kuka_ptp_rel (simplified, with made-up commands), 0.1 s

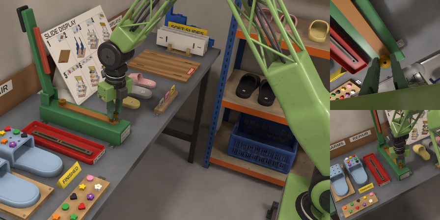R joints 4 35 112 0 33 -164, 779 -53 88, 0 0 -100, -35 -94 0, 24. Torso joints 566. Camera 258 909 834, 28 -79 -54, -92 -39 10

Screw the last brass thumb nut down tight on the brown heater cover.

PTP_REL {A1 0.00, A2 0.07, A3 -0.08, A4 0.00, A5 0.04, A6 0.01}
GRIP(14.7)
